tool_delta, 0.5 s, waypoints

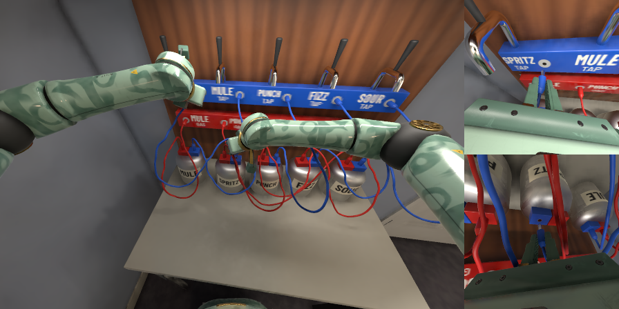R 22 395 437, -21 80 56, -93 0 -36, 15. L -141 224 510, -9 56 83, 94 33 -12, 14. Base. Camera 616, 0 69 72, 100 0 0

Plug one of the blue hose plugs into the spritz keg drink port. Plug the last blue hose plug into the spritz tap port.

R505501510501500501486 L510500517501500499486 B500500500
